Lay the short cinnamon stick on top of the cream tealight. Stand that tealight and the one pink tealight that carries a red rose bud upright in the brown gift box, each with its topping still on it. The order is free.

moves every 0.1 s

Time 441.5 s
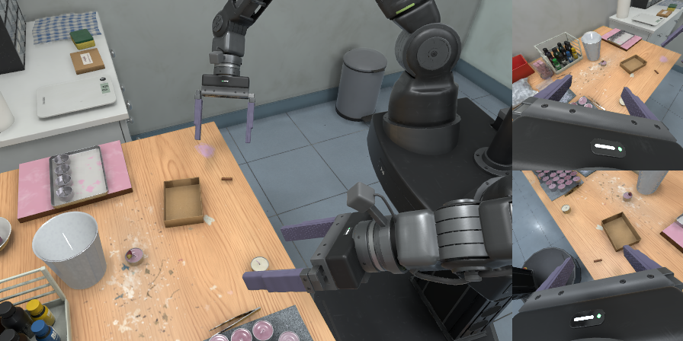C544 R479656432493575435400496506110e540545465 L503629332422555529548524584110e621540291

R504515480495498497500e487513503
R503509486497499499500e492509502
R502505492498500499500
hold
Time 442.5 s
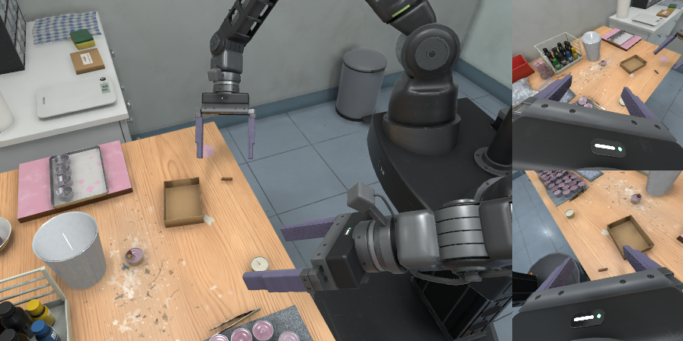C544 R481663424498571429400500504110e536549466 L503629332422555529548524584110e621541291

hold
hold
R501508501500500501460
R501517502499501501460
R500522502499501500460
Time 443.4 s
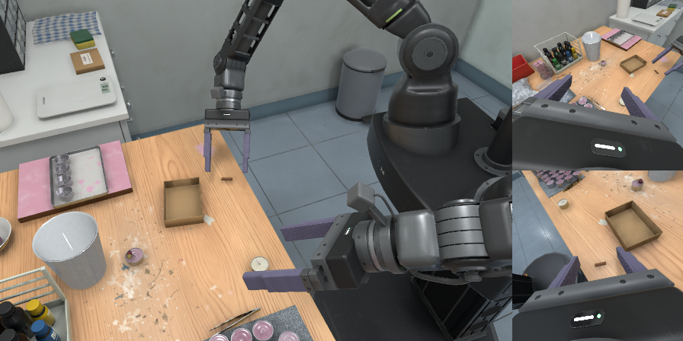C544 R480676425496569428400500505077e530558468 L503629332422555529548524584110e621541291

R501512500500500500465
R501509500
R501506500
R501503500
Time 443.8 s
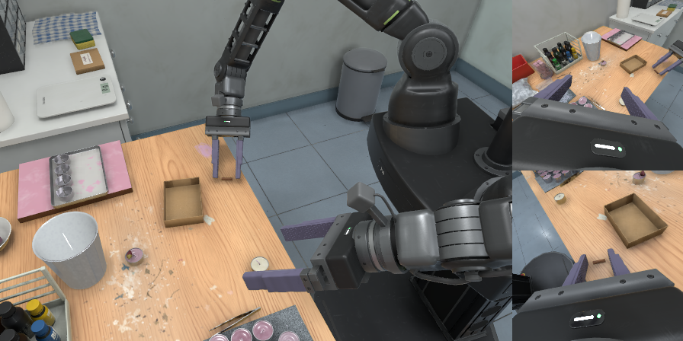C544 R481680425496569428400500505042e528561469 L503629332422555529548524584110e621541291

hold
hold
hold
R500499500500500500497
hold
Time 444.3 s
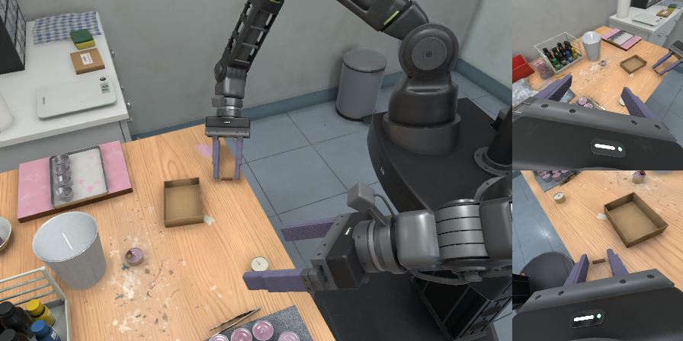C544 R480681425496569428400500505042e528562469 L503629332422555529548524584110e621541291

hold
R501499500500500500497
hold
R501499500500500500497
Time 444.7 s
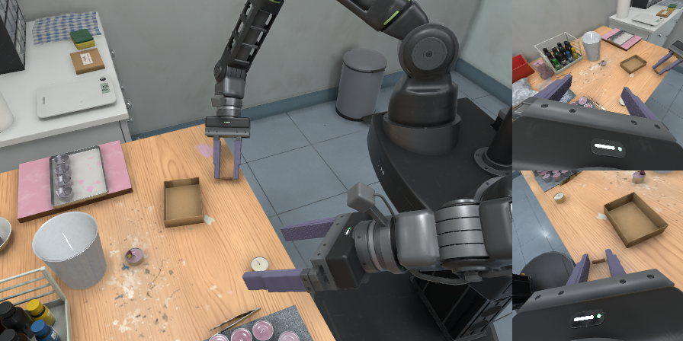C544 R481681425496569428400500505034e528562469 L503629332422555529548524584110e621541291

hold
R501500500500500501497
hold
R501499501500500500497
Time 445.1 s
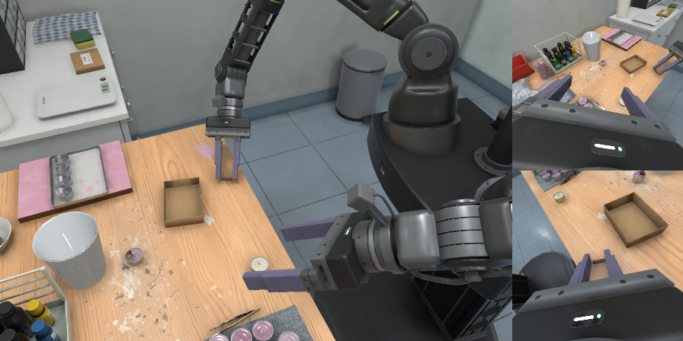C544 R481681425496569428400499505028e528562469 L503629332422555529548524584110e621541291

hold
R500499500500500500497
hold
hold
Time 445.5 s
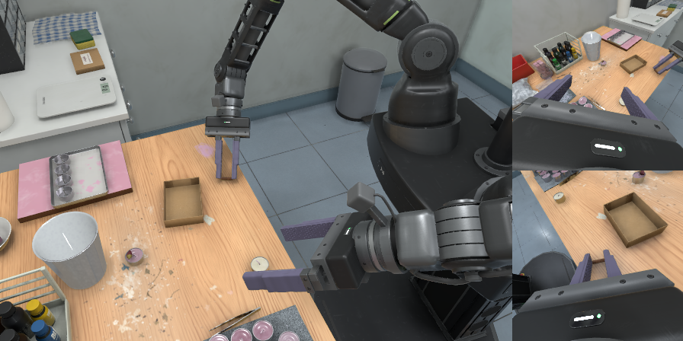C544 R480681425496569428400500505027e528562469 L503629332422555529548524584110e621541291

R501494500
R501484500
R503475494
R506469484500501500500
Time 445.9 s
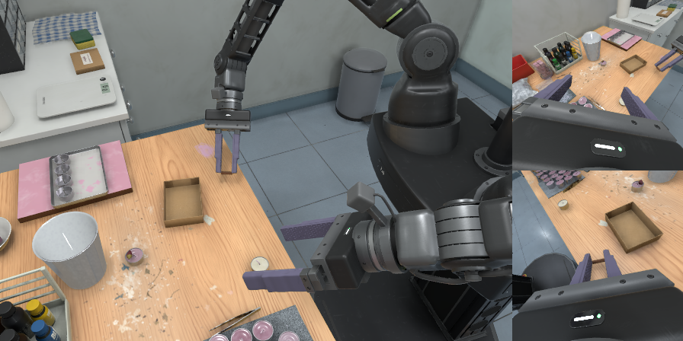C544 R481673423496569428400500506027e530557468 L503629332422555529548524584110e621541291

R509473471
R513486457500502500500
R516496449500503500500
R517500448
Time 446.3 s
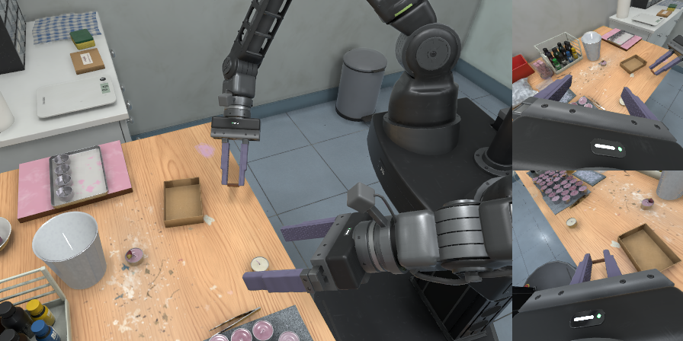C544 R487668404493570429400500509027e535549463 L503629332422555529548524584110e621541291

R516500448500502500500
R516500447500503500500
R516500448500503500500
R516500448499503500500
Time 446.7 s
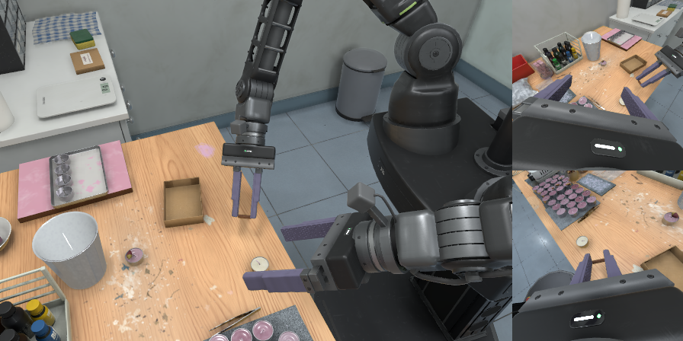C544 R493668380491570429401500513027e533548458 L503629332422555529548524584110e621540291

R515499450
R514499453500502501500
R513499460500502501500
R510500471500502500500
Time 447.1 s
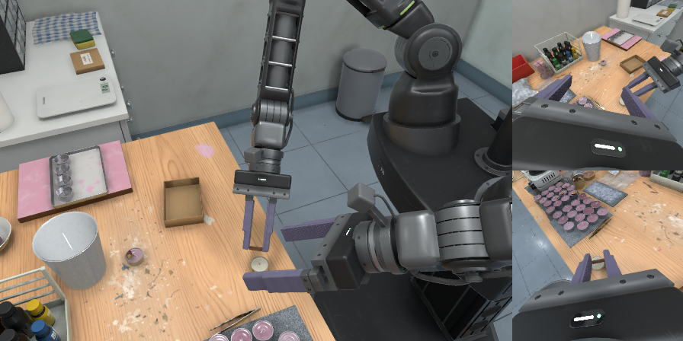C544 R499669361488570429401500516027e528553456 L503629332422555529548524584110e621540291

R506500483
R503499493
hold
hold
hold
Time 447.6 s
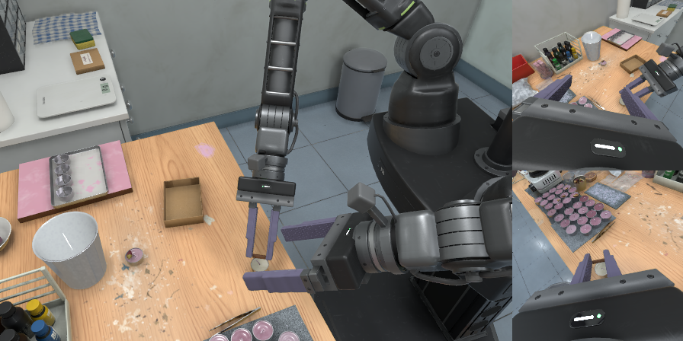C544 R500669358488570429401500516027e527553453 L503629332422555529548524584110e621540291

hold
hold
R500499500
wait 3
R500506501
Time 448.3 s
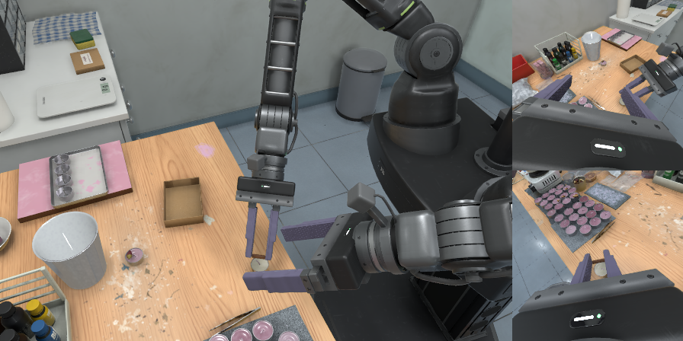C544 R500669358488570429401500517027e527553453 L503629332422555529548524584110e621541291

R500513501
R501516500
R501514500
R501511501
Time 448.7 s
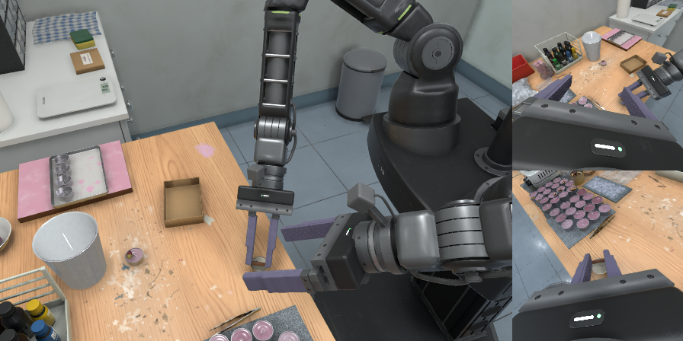C544 R500676358488570429401500517027e524557450 L503629332422555529548524584110e621540291

R501507501
R501504501
hold
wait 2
R500499500500500500523
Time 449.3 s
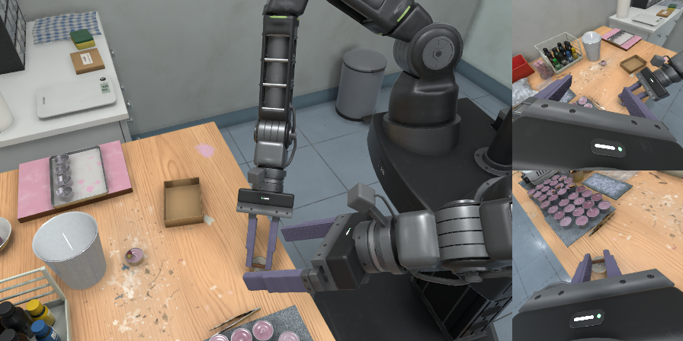C544 R500677358488570429401500517027e523558449 L503629332422555529548524584110e621541291

hold
hold
hold
hold
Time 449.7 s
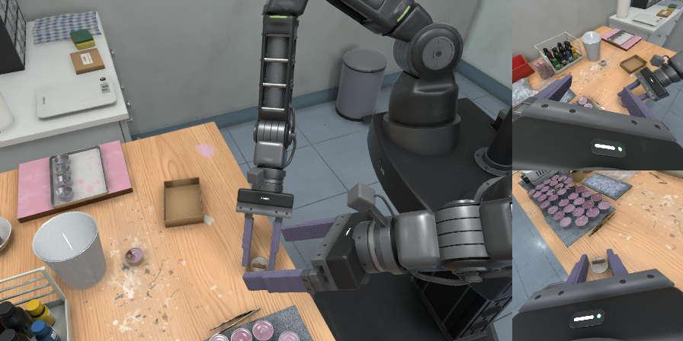C544 R500677358488570429401500517046e523558449 L503629332422555529548524584110e621541291

hold
R501499502
R502499505501500500500
R502503505502500500500
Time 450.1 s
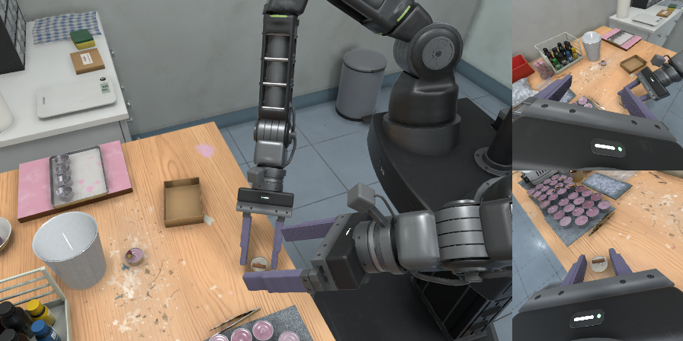C544 R500677359488570430401500517050e523558449 L503629332422555529548524584110e621541291

R502510503503500499500
R501511501
hold
hold
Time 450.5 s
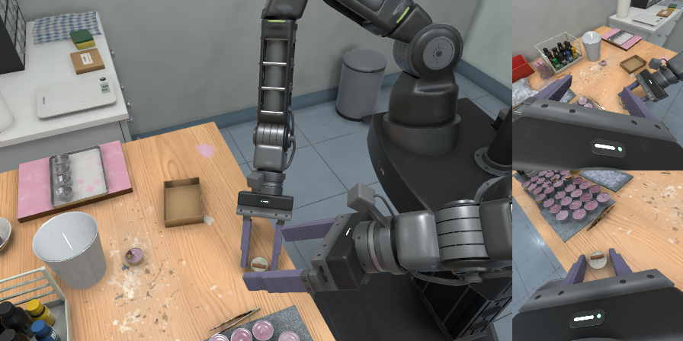C544 R500681359489572432401500517050e522559447 L503629332422555529548524584110e621540291

hold
R501500500
R501500500500500500497
hold
hold
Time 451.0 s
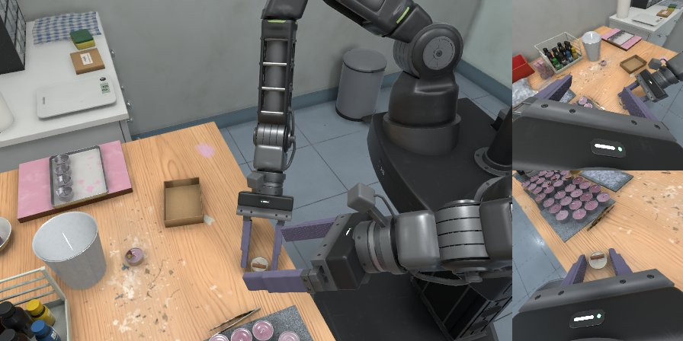C544 R500681359489572432401500517050e522559447 L503629332422555529548524584110e621541291

hold
hold
R501499501500500500497
hold
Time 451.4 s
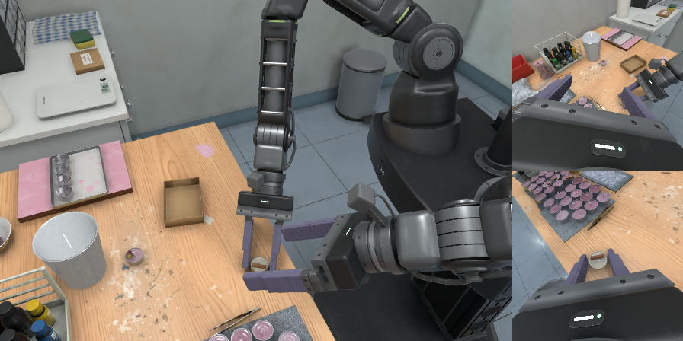C544 R500681359489572432401500517044e522559447 L503629332422555529548524584110e621541291

R501499500500500500497
hold
R500500500500500501497
hold
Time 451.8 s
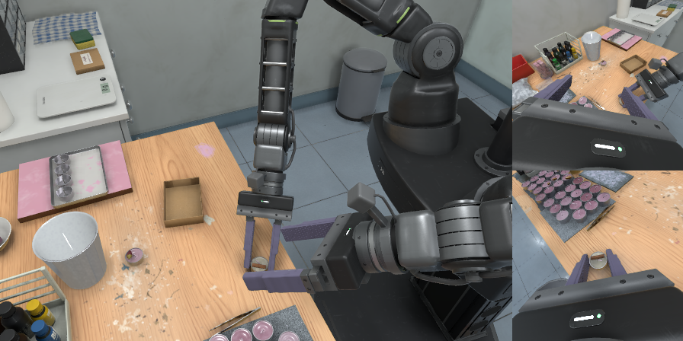C544 R500681359489572432401500517038e522559447 L503629332422555529548524584110e621541291

R501499501500500500497
hold
R501499501500501500497
hold
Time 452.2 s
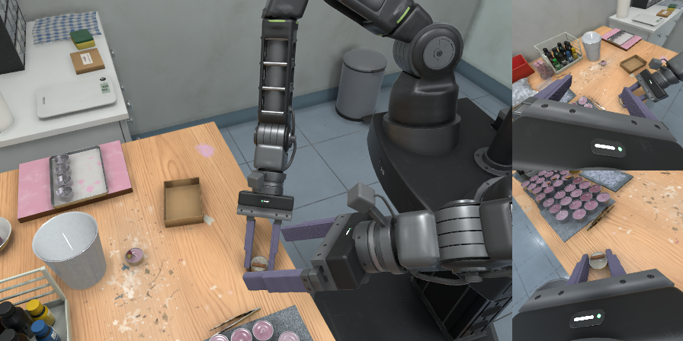C544 R501681359488572432401500517037e522559446 L503629332422555529548524584110e621541291

hold
R500498500
R500490500
R499481502
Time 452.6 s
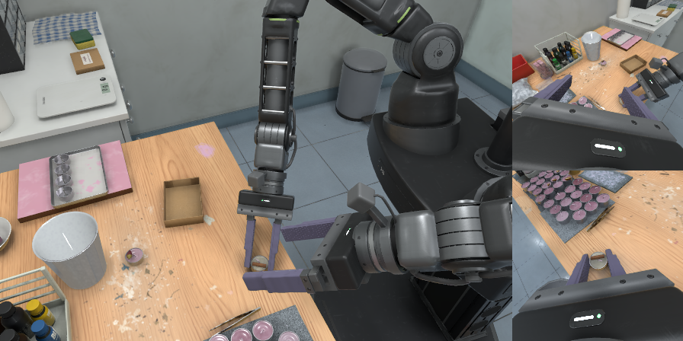C544 R500679359488572432402500517037e523557447 L503629332422555529548524584110e621541291

R494472508500503500500
R487469515500507500500e518484525
R476480526500512500500
R467494535500516500500
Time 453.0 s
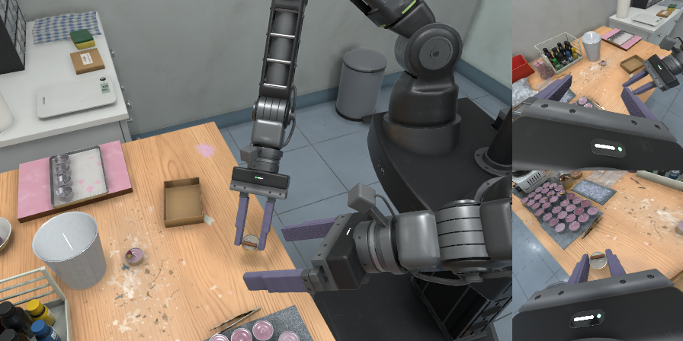C544 R494668366481572434404500528037e530551456 L503629332422555529548524584110e621541290

R463500538500518500500
R463501539500518500500
R463501539500518500500
R462501539500519501500
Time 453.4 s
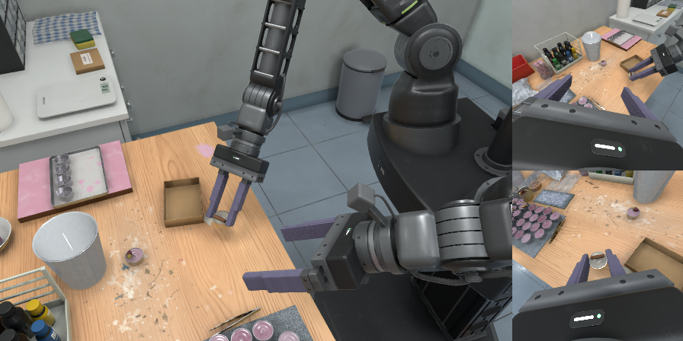C544 R480669381466573440413500550037e532548457 L503629332422555529548524584110e621540290

R463501539500519501500
R464501539500518500500
R466501537500517500500
R469501534500516500500
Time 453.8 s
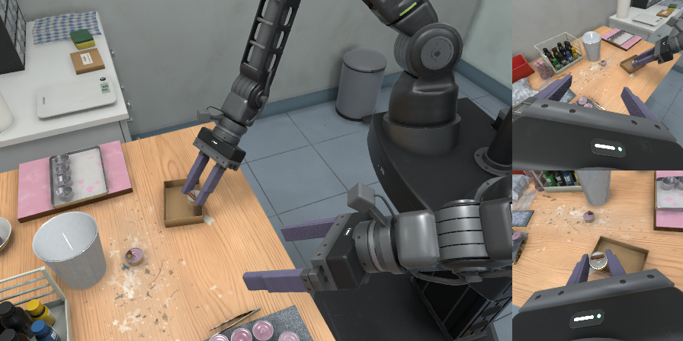C544 R461670400449572453433501574037e532548456 L503629332422555529548524584110e621540290

R476500526501513501500
R484499518501509501500
R492499509
R498500503500501500500
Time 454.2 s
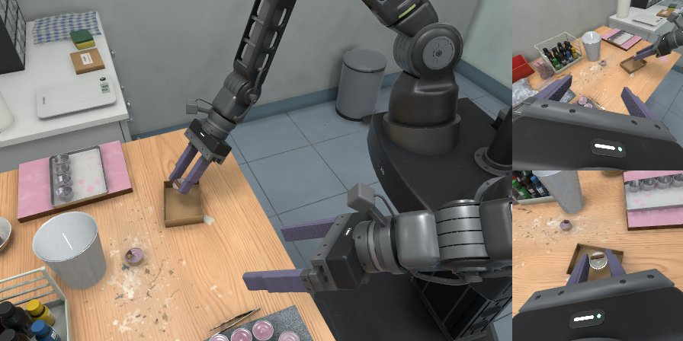C544 R453670408443572461444500583037e531548454 L503629332422555529548524584110e621540291

hold
R501499500
R501500500
R501507501e496506501
R501514501e491510500
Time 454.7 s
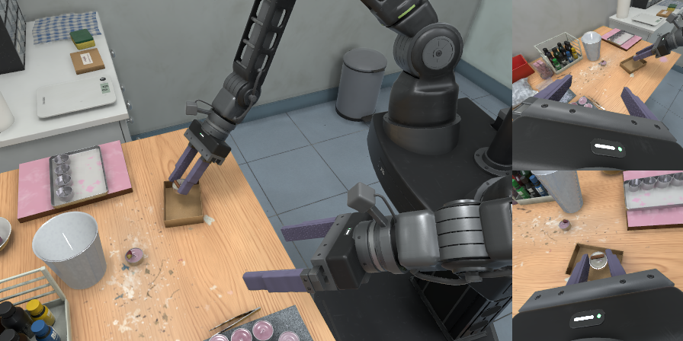C544 R453672408443572461444500583037e530550455 L503629332422555529548524584110e621541291

R501517501e489511497
R501516501e490511496
R501512500e493509497
R501508500e495506498
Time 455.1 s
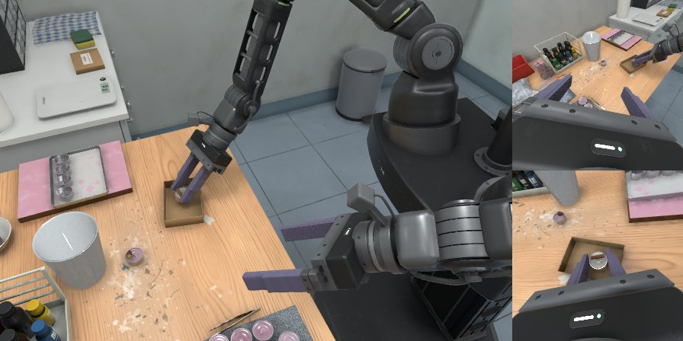C544 R453679409443572461444500583037e526554453 L503629332422555529548524584110e621541291

Re497503499
R501501501
hold
hold
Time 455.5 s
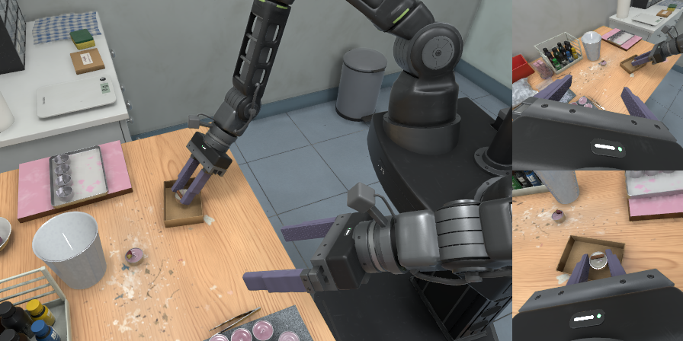C544 R453680409443572461444500583037e526555453 L503629332422555529548524584110e620540290

R500499500500500500509
hold
hold
hold
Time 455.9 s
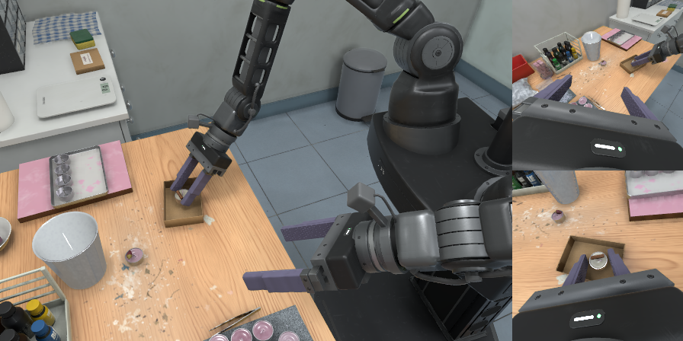C544 R453680408443572461444500583046e526555453 L503629332422555529548524584110e620540290

R501498500
R501491500
R501482500
R499472496
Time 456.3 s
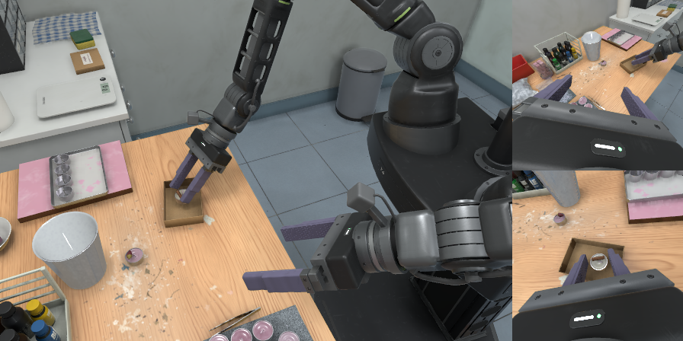C544 R453676409443572461444500583046e528552454 L503629332422555529548524584110e620540290

R496468490500498500500
R489478475499493501500
R483493463499489501500
R480502456499488501500
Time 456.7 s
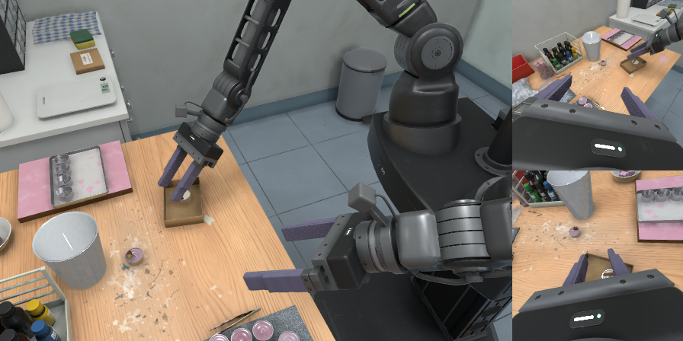C544 R449667400445572457438500578046e529552456 L503629332422555529548524584110e620540290

R481504455499488501500
R482505455498488501500
R481505457498488502500e479558522
R481504462498490502500e483557514
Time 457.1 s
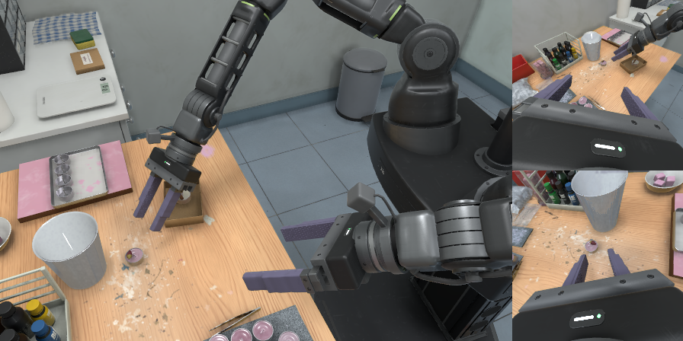C544 R439670378454570445423500564046e520571462 L503629332422555529548524584110e621540291

R484503466498491501500e486552504
R488502475499493501500
R493501483499495501500
R498500491499497501500
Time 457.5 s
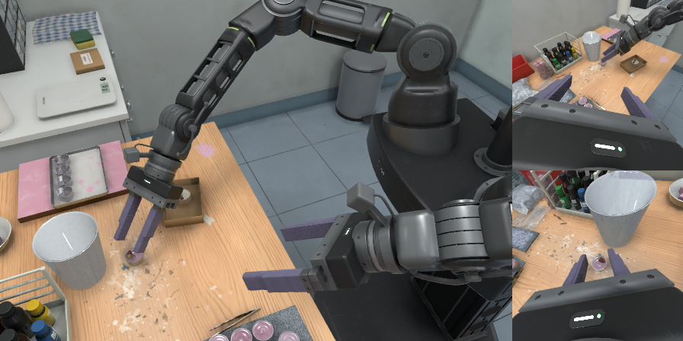C544 R433671367460569439417500555046e515588462 L503629332422555529548524584110e621541291

R500500497
hold
hold
hold
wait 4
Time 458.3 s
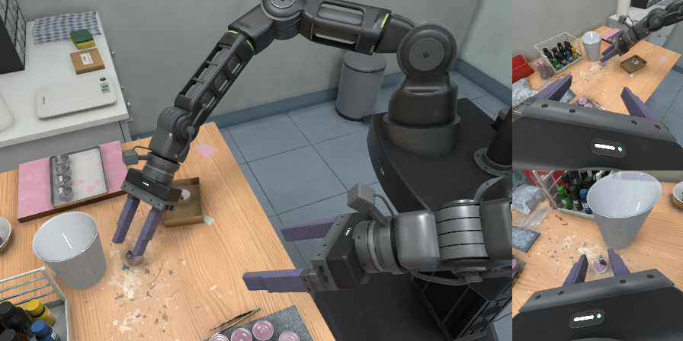C544 R433671366460568439416500554046e515590462 L503629332422555529548524584110e621541291

R501507500500500500504
R501514500
R501517500
R501515501
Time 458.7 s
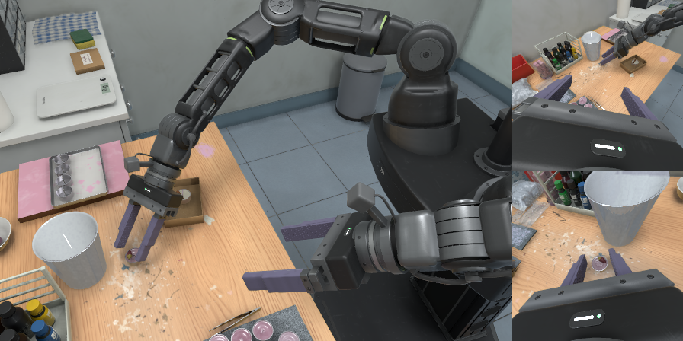C544 R433677366461569439416500554050e514593461 L503629332422555529548524584110e621541291

R501512501
R501507500
R501503500
hold
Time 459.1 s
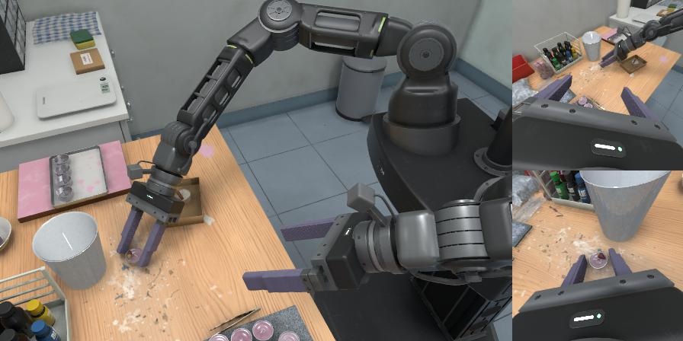C544 R433681366461568439416500554050e514596461 L503629332422555529548524584110e621541291

hold
hold
R501499500500500500497
hold
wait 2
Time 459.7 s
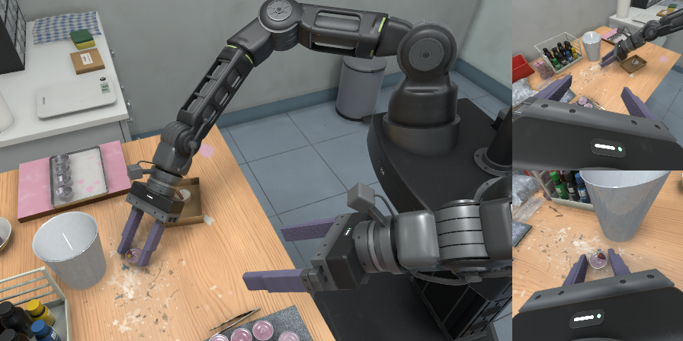C544 R433681366461568439416500554047e514596461 L503629332422555529548524584110e621541291

R500499500500500500497
hold
R501499500500500500497
hold
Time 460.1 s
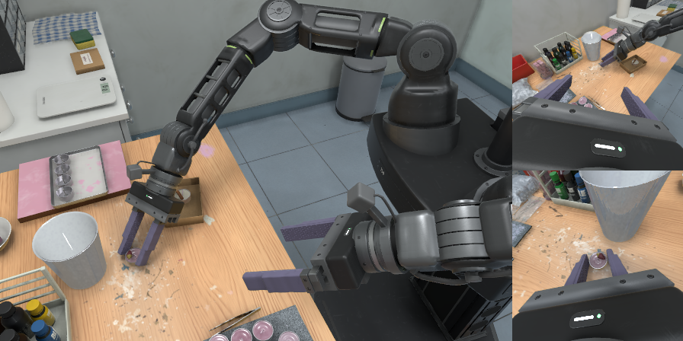C544 R433681365461569439416500554041e514596460 L503629332422555529548524584110e621541291

R501499501500500500497
hold
R501499500500500501497
R501499500
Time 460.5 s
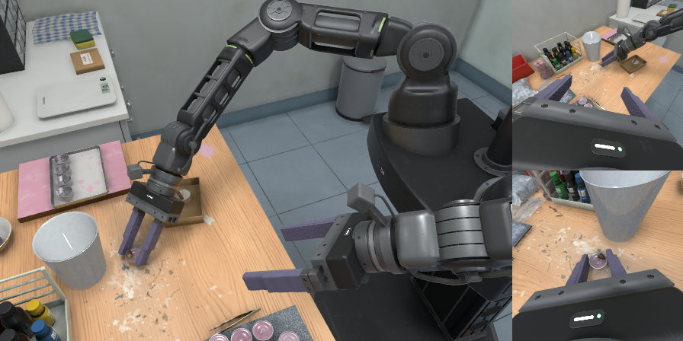C544 R433681366460568439416500554038e514595461 L503629332422555529548524584110e621541291

R501494500500500500500
R501485500
R503476504500498500500
R508470509500494500500
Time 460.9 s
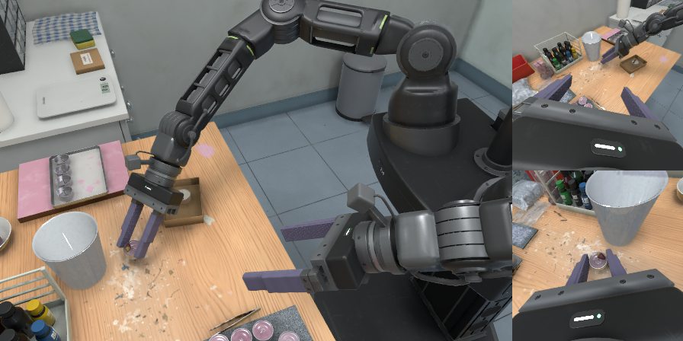C544 R434673367462569438415500552038e515592462 L503629332422555529548524584110e621541291

R514475517500490500500
R520487524500485500500
R522497528500482500500
R524501529499481500500
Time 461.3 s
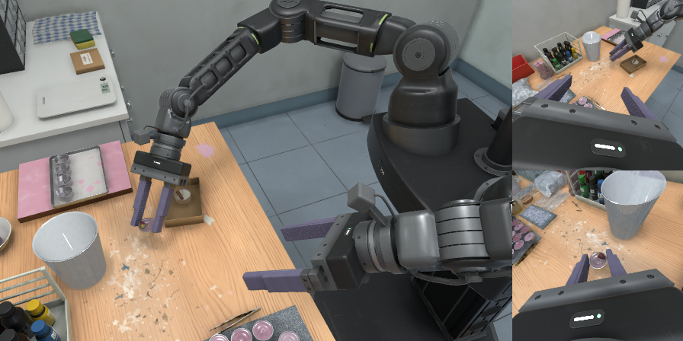C544 R442668377476569431405499532038e520598475 L503629332422555529548524584110e621541291

R525501529499481500500
R525502529500481499500
R523502527500482499500
R521502525500483500500
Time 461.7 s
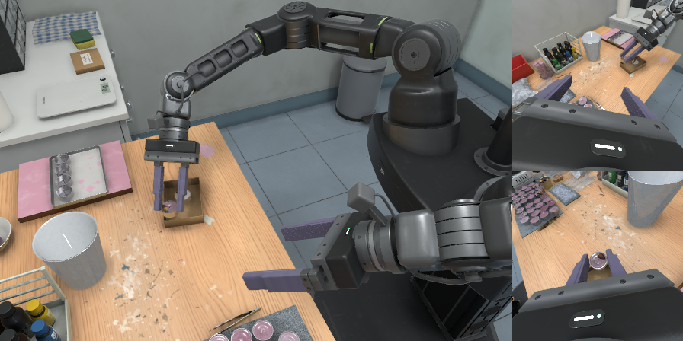C544 R452669390496569427400500505038e525606483 L503629332422555529548524584110e621541291

R518502522500486500500
R514501516500490499500
R509501509500494499500
R505500503500497500500
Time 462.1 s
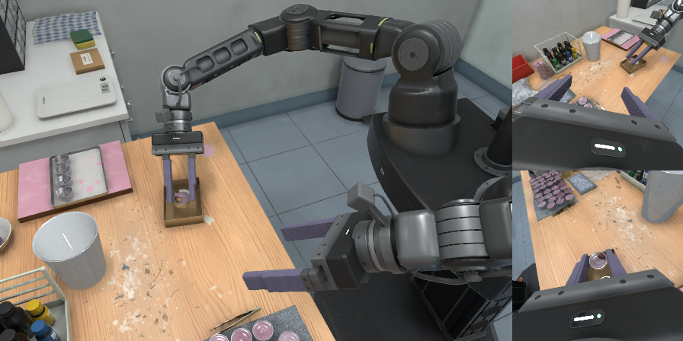C544 R457670396506568427400500492038e527608484 L503629332422555529548524584110e621541291

R501500500500499500500
R501499500
hold
R501504500
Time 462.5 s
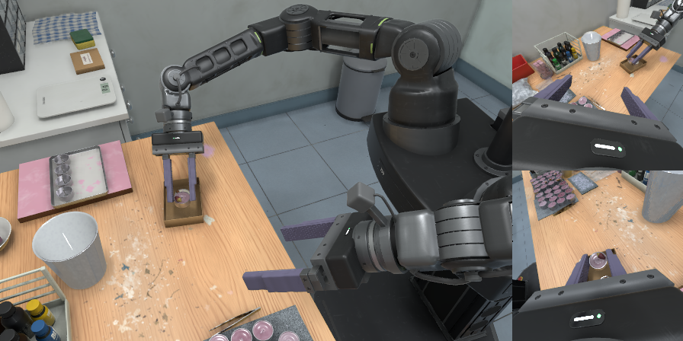C544 R457670396506568427400500492038e527608484 L503629332422555529548524584110e621541291

R500512500
R500516500
R501516500
R501515500
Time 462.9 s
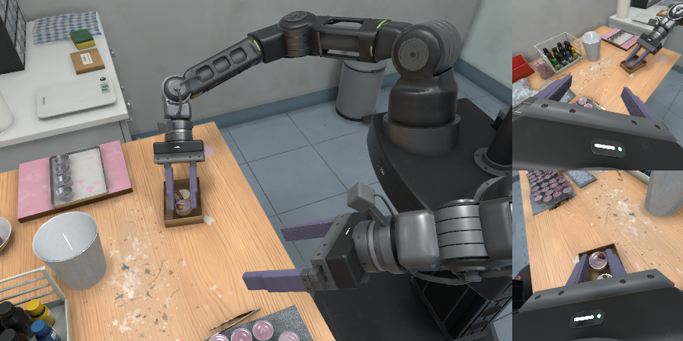C544 R457677396506568427400500491038e527612483 L503629332422555529548524584110e621541291

R501511500
R501506500
hold
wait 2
R501499500500500500508
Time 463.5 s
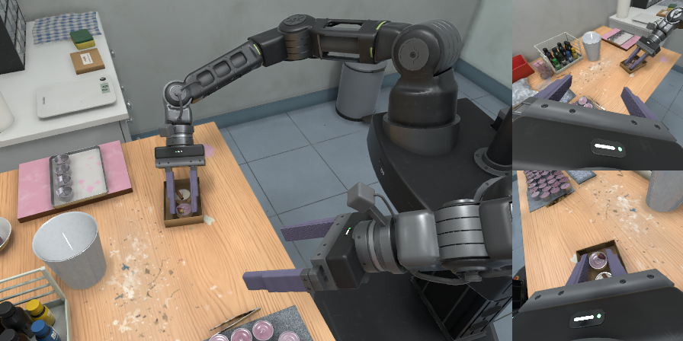C544 R457680396506568427400500492038e527614483 L503629332422555529548524584110e621541291

hold
hold
hold
hold
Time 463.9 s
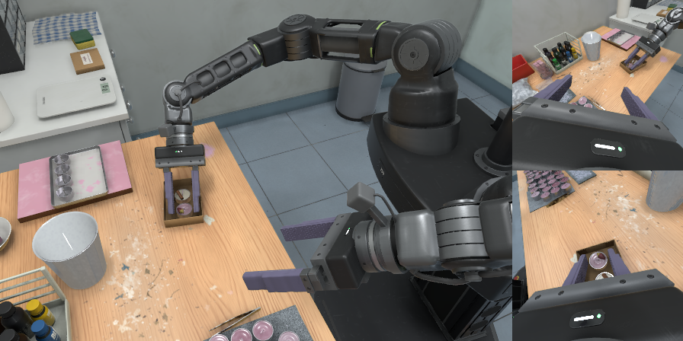C544 R457680396506568427400500492046e527614483 L503629332422555529548524584110e621541291

hold
R500494500
R500485500
R501472503
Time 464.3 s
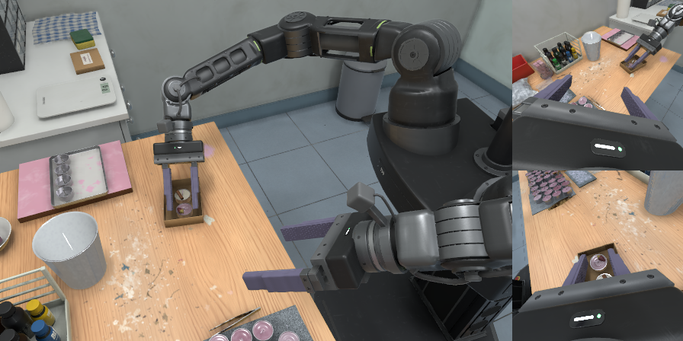C544 R457677396506568427400500492046e527612483 L503629332422555529548524584110e621541291

R501460508
R500457516
R499462524e505478509
R498470525
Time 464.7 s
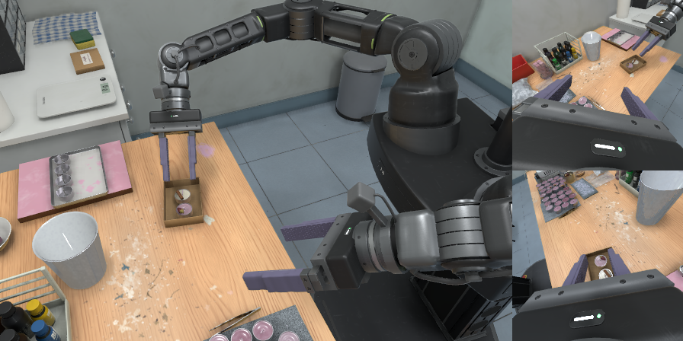C544 R457660403506569428400500492046e529603487 L503629332422555529548524584110e621541291

R499479519
R500488511
R501495504
hold
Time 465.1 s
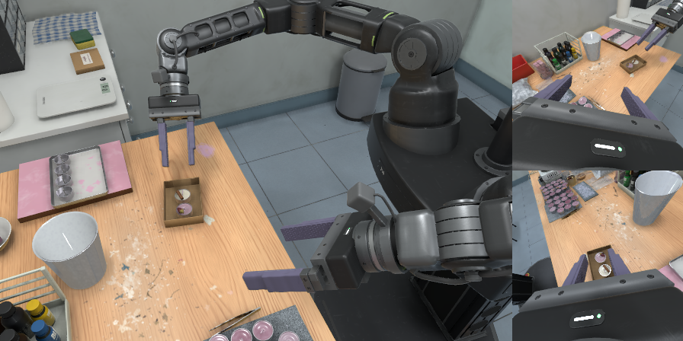C544 R456654408506568427400500492046e530600489 L503629332422555529548524584110e621541291

hold
hold
hold
hold
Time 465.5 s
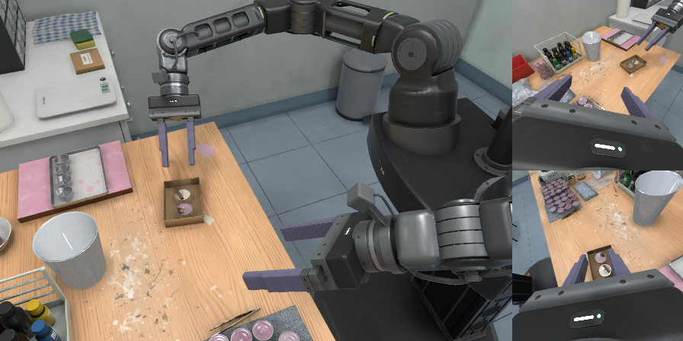C544 R456654408506568427400500492046e530600489 L503629332422555529548524584110e621541291

hold
hold
